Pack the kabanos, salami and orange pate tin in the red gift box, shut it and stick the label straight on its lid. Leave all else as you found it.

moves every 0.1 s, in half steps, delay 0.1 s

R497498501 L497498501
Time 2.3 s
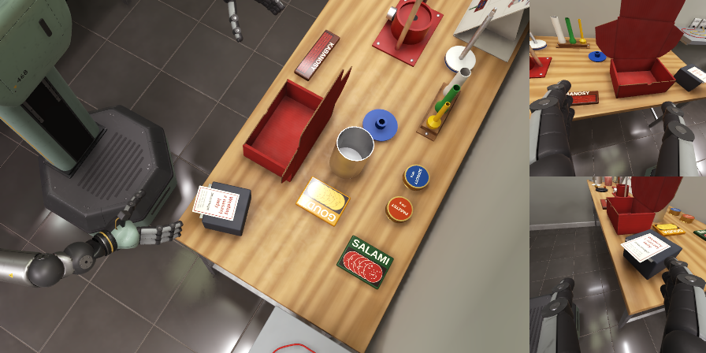C571 R431820332567544560571487431126t500425645i523574647m500574647r477574647e309793298 L497795464559546434428493431126t500576645i523426647m500426647r477426647e395800532

R489498487 L486512501502508497500t500496500i500504500m500504500r500504500
R478500463 L468532499508520491500t500492500i500508500m500508500r500508500
R465500441 L447552498512530484500t500490500i500510500m500510500r500510500
R455498423 L430570499514542481500t500490500i500510500m500510500r500510500e436490517
R449498415 L423578500515546479500t500491500i500510500m500510500r500510500e439476526
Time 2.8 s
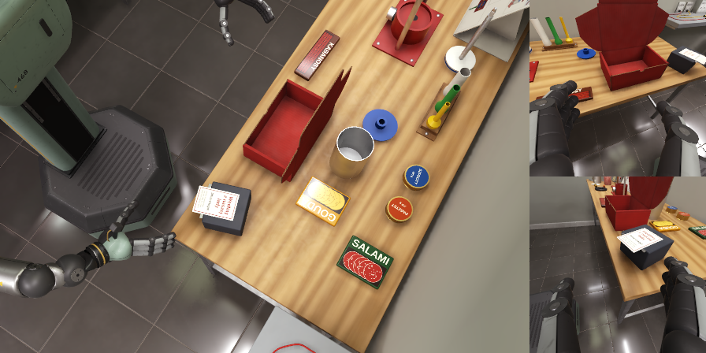C571 R425820320567544560571487431126t500425645i523574647m500574647r477574647e304787296 L486806463548546426415506448110t500565645i523437647m500437647r477437647e385800533

R447498414 L420582500515548479500t500492500i500510500m500510500r500510500e454478521
R455500423 L420582500513550480500t500494500i500511500m500511500r500511500
R466500437 L420580500513550480500t500494500i500504500m500504500r500504500
R477498460 L420578500514550481500t500493500i500504500m500504500r500504500e495464527
L419578502515552483500t500492499i500503500m500503500r500503500e510444541
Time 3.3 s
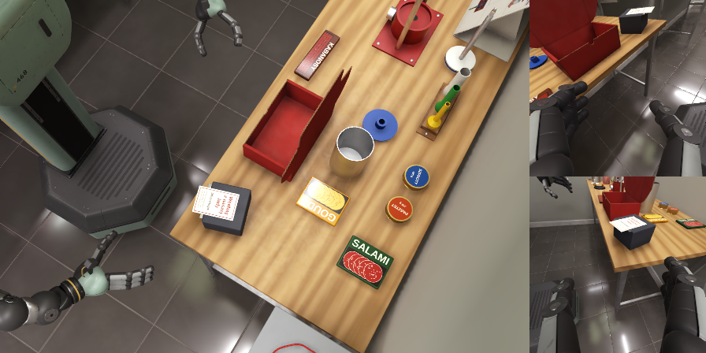C571 R414820302567544560571487431126t500425645i523574647m500574647r477574647e299779292 L464828463521549416404529493089t500556646i523449647m500449647r477449647e377794538

R496498500 L416578503516552486500t500494500i500506500m500506500r500506500e521446539
L418574504516550489500t500502500i500501500m500501500r500501500
L412572505519550493500t500501500i500501500m500501500r500501500
L411566507519548495500t500499500i500501500m500501500r500501500
L409564507517548499500t500484499i500508500m500508500r500508500
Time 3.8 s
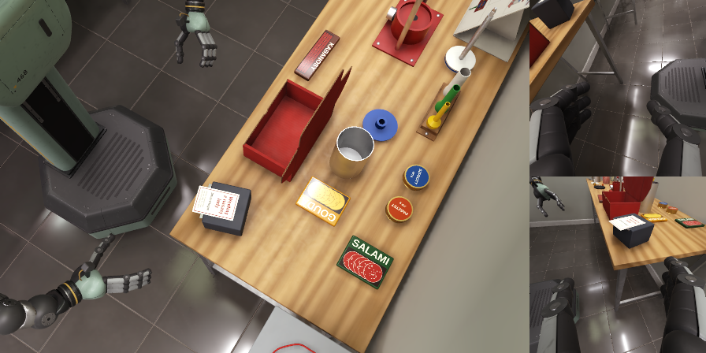C571 R414820301567544560571487431126t500425645i523574647m500574647r477574647e298779292 L441848464487561422416535541083t500553646i523452647m500452647r477452647e384782546

L409562507518546502500t500498500i500499500m500499500r500499500
L418554508516540505500t500500499i500498500m500498500r500498500e554472507
L432542508515532507500e559466508
L456526506509520505500e542476504
L479508504503510502500t500501500e518490502
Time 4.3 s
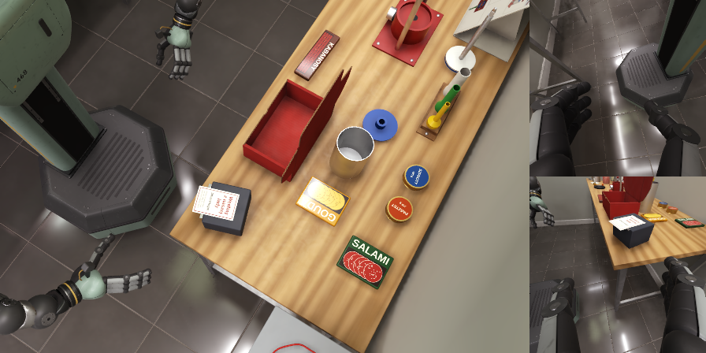C571 R414820301567544560571487431126t500425645i523574647m500574647r477574647e298779292 L421862466461569439433525570078t500549645i523453647m500453647r477453647e396776548

R499498502
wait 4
R497498501
hold
hold
hold
R499494502 L500496500
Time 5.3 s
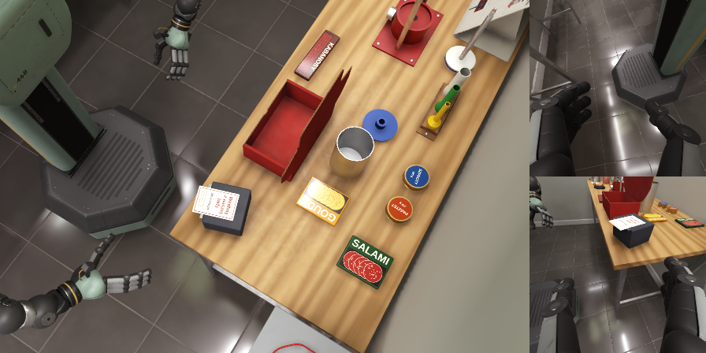C571 R414820301567544560571487431126t500425645i523574647m500574647r477574647e298778292 L420862466461569440434525571079t500550645i523453647m500453647r477453647e397775548

R499484502e500486500 L499486502e500488500
R497472501e500472500 L497474501e500474500
R497460501e500462500 L497462501e500464500
R497454501e500460500 L499454502e499458502
R499448502e498456499 L499448502e499456502
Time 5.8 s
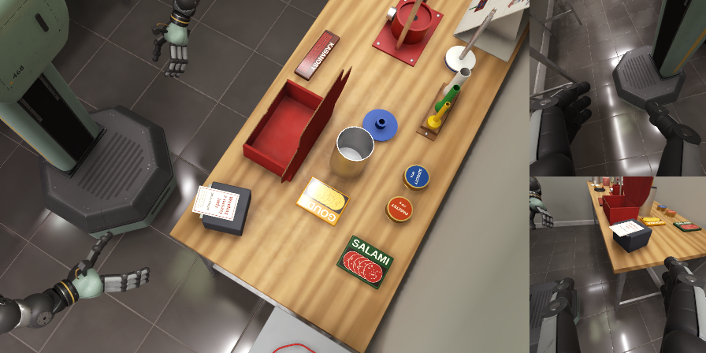C571 R414811301567544560571487431126t500425645i523574647m500574647r477574647e298771292 L420854466461570440434525571079t500550645i523453647m500453647r477453647e397768548

R499454502e500460500 L497454501e500458500
R499458502e500460500 L498458499e500460500
R497462501e500462500 L500462500e501462498
R497460501e500462500 L499462502e501462498
R499460502e502462501 L499460502e500460500
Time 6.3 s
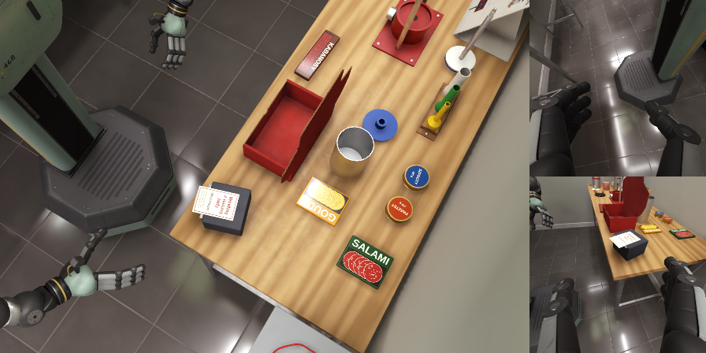C571 R414800301567544560571487431126t500425645i523574647m500574647r477574647e298760292 L420842466461570440434525571079t500550645i523453647m500453647r477453647e396757548

R499458502e500460500 L497458501e500458500
R497458501e500460500 L497458501e500460500
R497460501e500462500 L499460502e501462498
R499462502e502462501 L500464500e503462499
R499460502e502462501 L500460500e503460499
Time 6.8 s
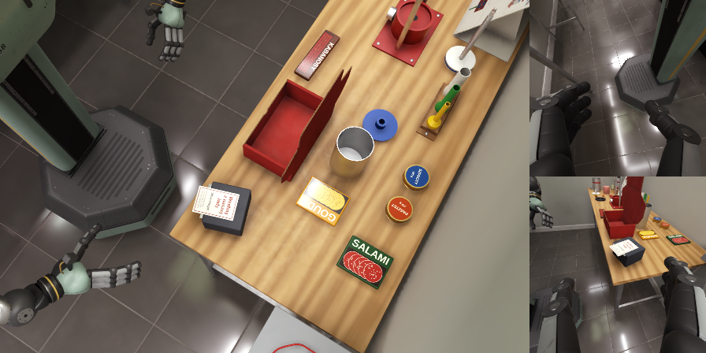C571 R414789301567544560571487431126t500425645i523574647m500574647r477574647e298749292 L420831466461569440434525571079t500550645i523453647m500453647r477453647e396746548

R499460502e502462501 L499460502e500460500
R497462501e500460500 L497462501e501460498
R497468501e502462501 L497470501e502464497
R497478501e502474501 L499480502e504474498
hold
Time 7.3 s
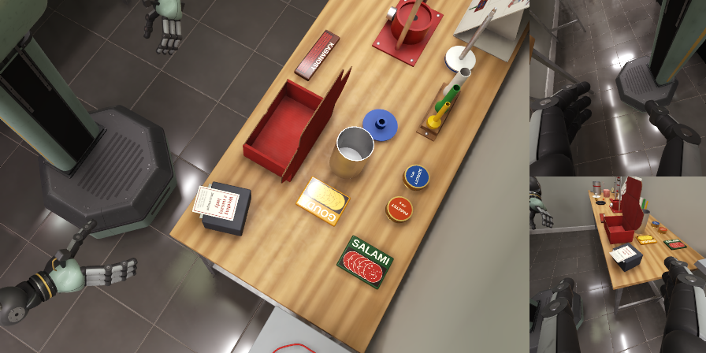C571 R413780301567544560571487431126t500425645i523574647m500574647r477574647e298739292 L420823466461569440434525571079t500550645i523453647m500453647r477453647e397736548

hold
hold
hold
hold
B501501500
B505503500
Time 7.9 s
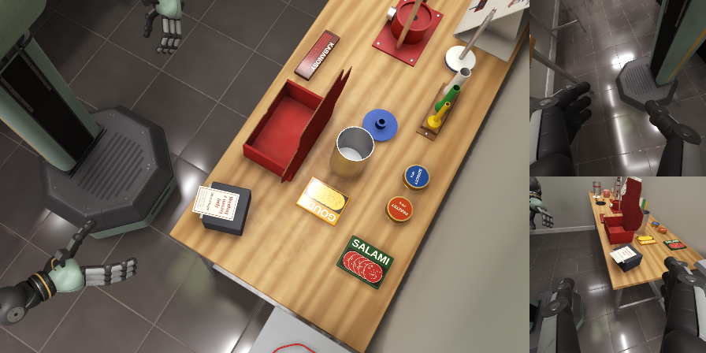C571 R414780301567544560571487431126t500425645i523574647m500574647r477574647e298739292 L420823466461569440434525571079t500550645i523453647m500453647r477453647e397736548

B511507499
B519513499
L504500500 B526518499
B533522499
B538526499
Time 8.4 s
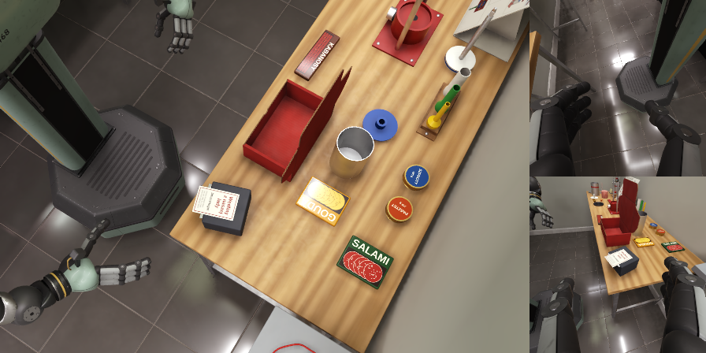C571 R429780302567544560571487430126t500425645i523574647m500574647r477574647e311739293 L436823467461570440435525572079t500550645i523453647m500453647r477453647e411736548

B543530498
B548533498
B552535498
B555537498
B556538497
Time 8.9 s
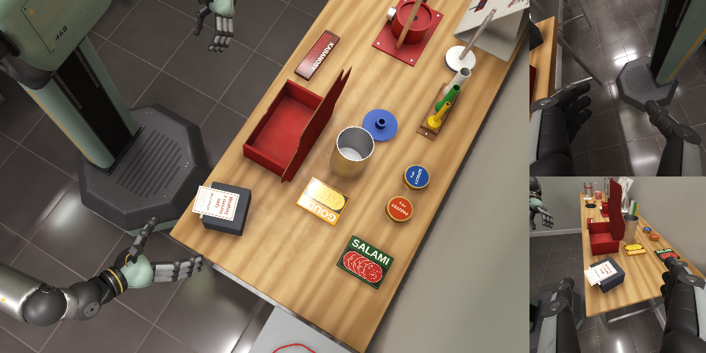C571 R458780304567544559570487430126t500425645i523574647m500574647r477574647e342739296 L466823468460569440435525572079t500550645i523453647m500453647r477453647e444736550

B559540497
B558539498
R499498502 B557538498
B556538498
B554537498
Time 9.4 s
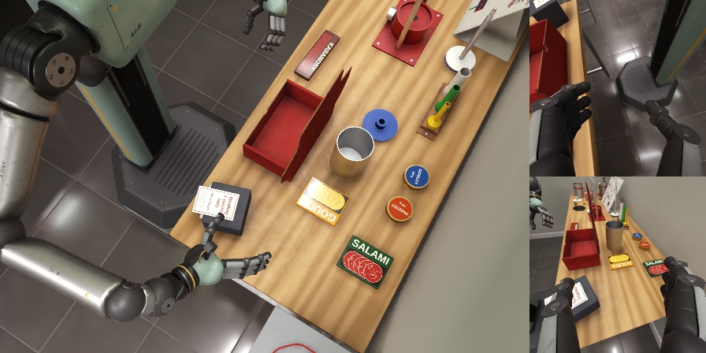C571 R494780305568544559570487429126t500425645i523574647m500574647r477574647e379739298 L504823470459569441436525573079t500550645i523453647m500453647r477453647e483736552

B550534498
B545531498
B542528498
B536524498
B529520499
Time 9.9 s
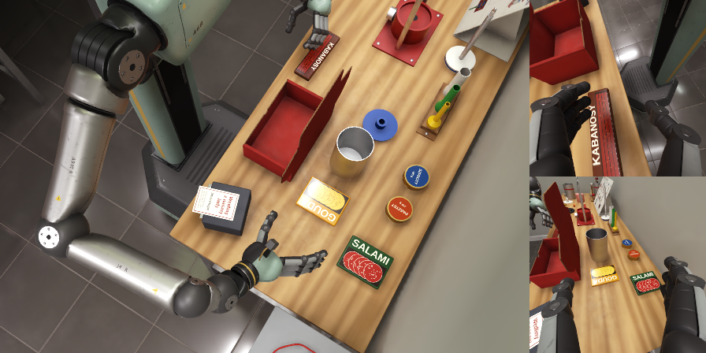C571 R523780307568544558569487429126t500425645i523574647m500574647r477574647e407739300 L534823471459569441436525573079t500550645i523453647m500453647r477453647e512736553

B523516499
B516511499
B509506499
hold
hold
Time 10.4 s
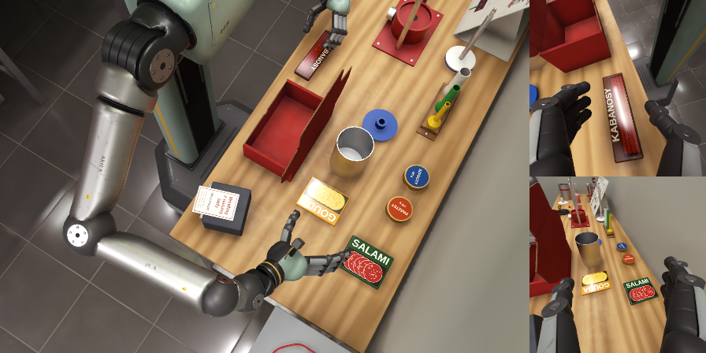C571 R532780307568544558569487429126t500425645i523574647m500574647r477574647e415739301 L543823471459569441437525573079t500550645i523453647m500453647r477453647e522736554

L498512496
L502532492
L508548491
L506554490
L502552489
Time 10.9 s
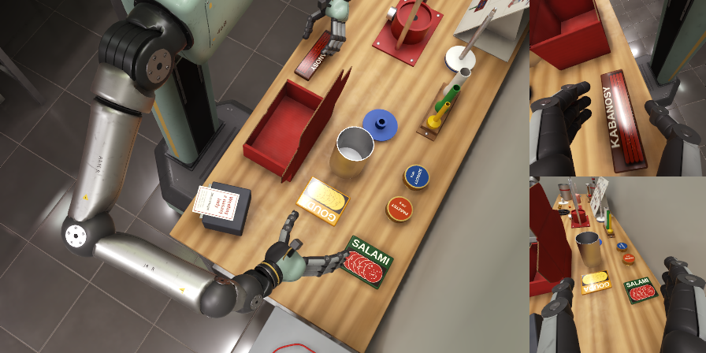C571 R531781307568544558569487429126t500425645i523574647m500574647r477574647e416739301 L544832469459569441437525573079t500550645i523453647m500453647r477453647e525742550

L496540491
L493532493
L493526496
L497516498
Lt500498501i500501500m500501500r500501500
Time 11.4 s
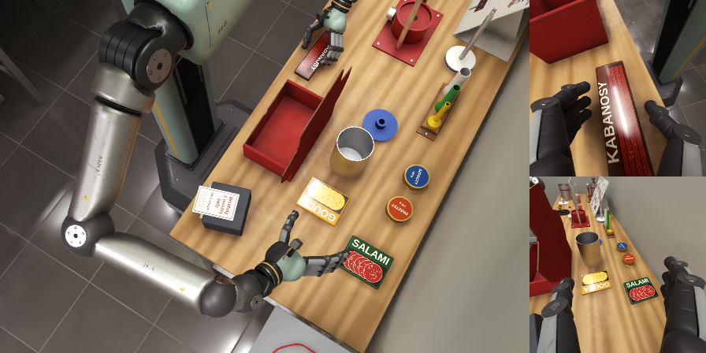C571 R531780307569544558569487429126t500425645i523574647m500574647r477574647e416739301 L543839467458569442436523574078t500548644i523453647m500453647r477453647e526747546

Lt500496501i500505500m500505500r500505500
Lt500492501i500508500m500508500r500508500
Lt500489501i500511500m500510500r500510500
Li500511500m500511500r500511500
Lt500488500i500511500m500511500r500511500
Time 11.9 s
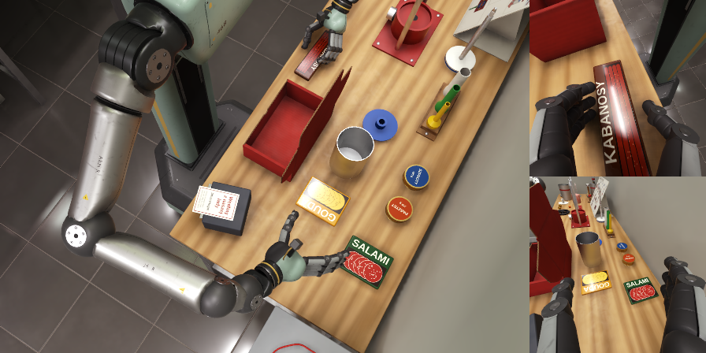C571 R531780307569544558569487429126t500425645i523574647m500574647r477574647e416739301 L543839467457570443436521574064t500545645i523463647m500463647r477463647e526747546

Lt500488500i500505500m500505500r500505500
Lt500488500i500504500m500505500r500498500
Lt500497500m500502500r500502500
Lt500494499i500505499m500505499r500506499
Lt500490498i500507498m500507498r500510498
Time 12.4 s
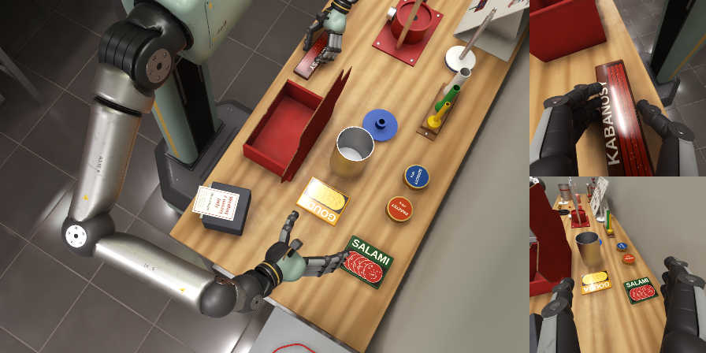C571 R531780307569544558569487429126t500425645i523574647m500574647r477574647e416739301 L543840467457569442436522574050t500538645i523470647m500470647r477468647e526747546

Lt500487498i500508498m500508498r500509498
Lt500487498i500506499m500508499
Lm500509499
Li500502500m500510498r500508499
Lt500487498i500502500
hold
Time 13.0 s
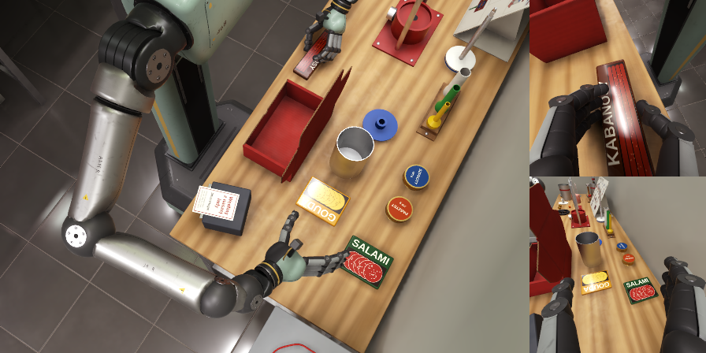C571 R531780307569544558569487429126t500425645i523574647m500574647r477574647e416739301 L543840467458569441436523574048t500536644i523479645m500470647r477471646e526747546

L502500497
L504476493494498499500
L504446486487498502500
L498420468482500506500t500488498i500501500m500504500r500514497
L493408446481500507500t500491499m500500501r500511498
L478412428483500508500t500493499i500499500m500498501r500510498
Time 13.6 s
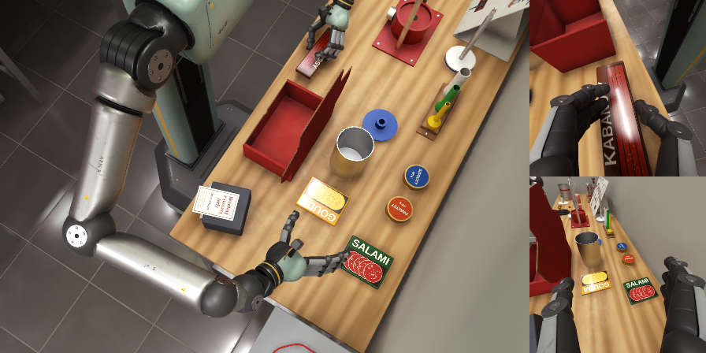C571 R531780307568544558569487429126t500425645i523574647m500574647r477574647e416739301 L543827461457562435435528571037t500533644i523480645m500478645r477468647e525744549

L463428419487498506500t500496500i500498501m500497501r500509499
L451444411493498503500t500497500i500497501m500496501
L442456406t500498500i500497501r500508499
L443470402500498500500t500498500
L449480399504498498500t500499500i500498501m500501500r500506499
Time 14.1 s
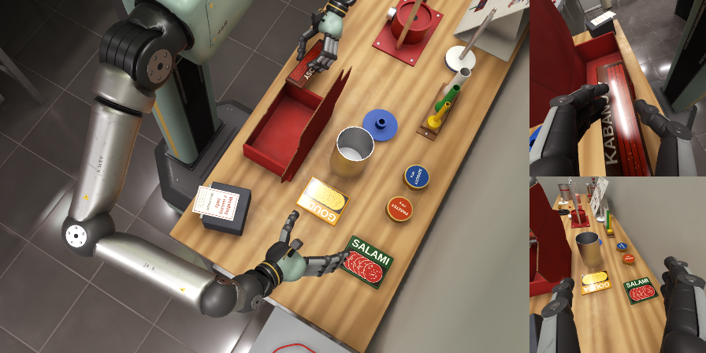C571 R531780307568544558569487429126t500425645i523574647m500574647r477574647e416739301 L531811438455557431434531568042t500535645i523478646m500475646r477469648e521752544

L454488392507498497500r500506499
L459494391508498498500t500496499r500508498e512580418
L462500390509498496500t500495499i500501499m500502499e513582402
L467506393510498495500t500494499e530566401
L473514413513496494500t500493499e542544416
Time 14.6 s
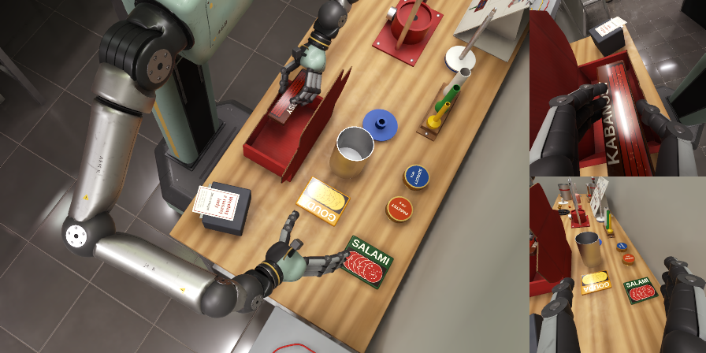C571 R531780307568544558569487429126t500425645i523574647m500574647r477574647e416739301 L520810408458563434433528569042t500536645i523477646m500476646r477470647e525772522

L480520436514496492500t500492499i500501500m500501500r500508498e533532427
L489514468m500502500e514518454
L497504493503500499500e503506483
Lt500494499m500501500r500508498
Lt500495499i500499500m500499500r500507498
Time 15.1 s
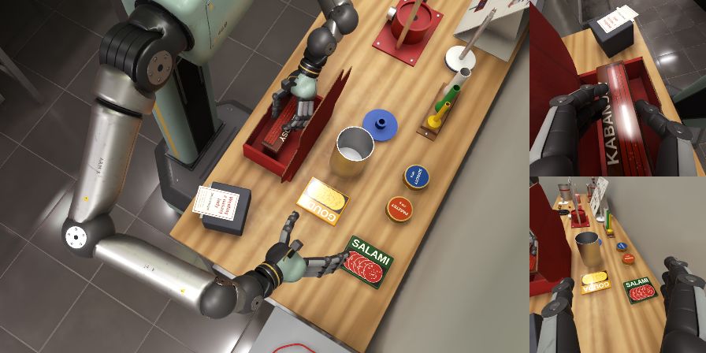C571 R531780306568544558569487429126t500425645i523574647m500574647r477574647e416739301 L517813396462570439433525570039t500535645i523478646m500478646r477470647e529777511

Lt500496499
Lt500497500m500498501r500506499
L501498503t500497499
Lt500494499m500500501r500508499
Li500501500m500502500
L500498504m500502499
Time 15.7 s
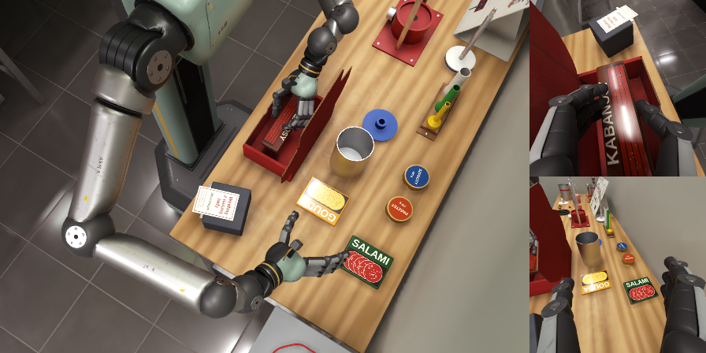C571 R531781306568544558569487429126t500425645i523574647m500574647r477574647e416739301 L517813396462569439433525570041t500536645i523477646m500476647r477470647e530777512

hold
Lt500495499i500499500m500500499r500507498
L502508504t500496499m500499500
L509526505
L510548506t500494499
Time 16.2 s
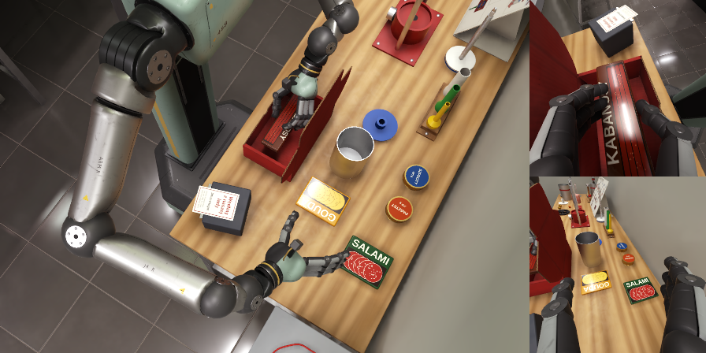C571 R531781306568544558569487429126t500425645i523574647m500574647r477574647e416739301 L518816397462569439433525570041t500536645i523477646m500477646r477470647e529776512

L504568505501500498500t500491499i500502500m500501500r500509498
L500578504t500490498m500502500
L498578503
L498566503t500492499m500501500r500508499
L500550504t500494499i500499500m500499500
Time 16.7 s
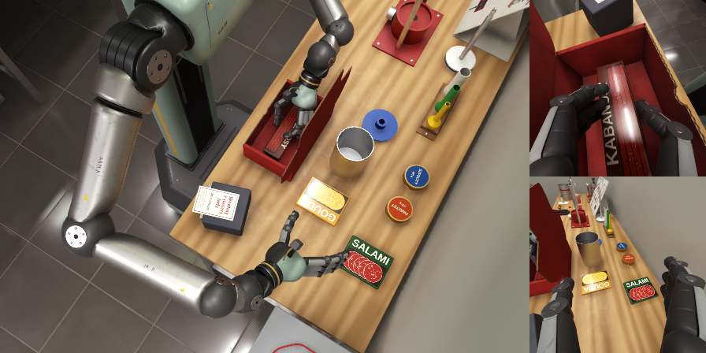C571 R531780307568544558569487429126t500425645i523574647m500574647r477574647e416739301 L518835397462570439433524570038t500535645i523479646m500478646r477469647e523778512

L500528504t500497500r500504499
L500510504t500501500i500499500m500501500r500501500
Lm500499501r500500499
Lt500501500
Lt500502500i500499500m500498501r500500499
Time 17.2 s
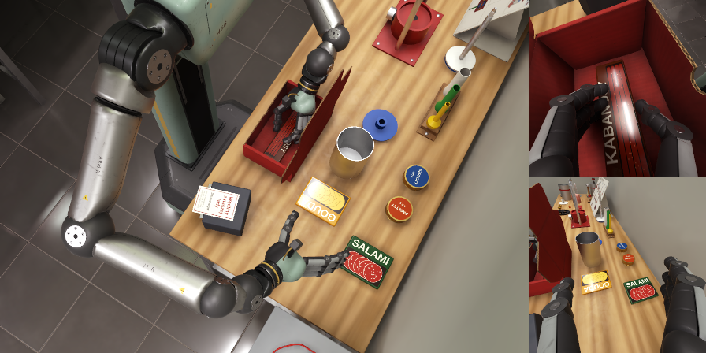C571 R531781307568544558569487429126t500425645i523574647m500574647r477574647e416739301 L518838397462569439433525570040t500535645i523478646m500478646r477467647e522779512

Li500498500m500498500r500499500
Lt500507500i500494500m500493500r500496500
Lt500512500i500487500m500483501r500492500
Lt500514500i500485501m500479501
Lt500515501m500488501r500496500
Lt500515500i500494500m500497500r500499500
